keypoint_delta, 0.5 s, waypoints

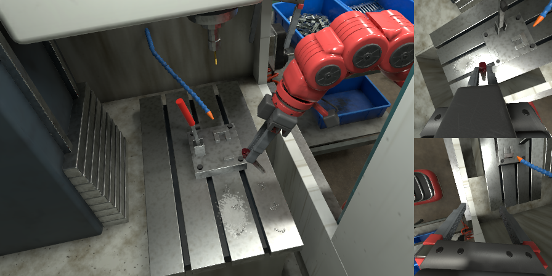R 121 447 716, -21 96 -19, -98 -20 9, 80. L 49 517 409, -45 89 -6, 15 14 98, 17. Camera 619, -7 75 66, 100 9 0

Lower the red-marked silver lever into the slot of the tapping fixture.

R500500500500500500500500500 L484507517476484506508508547
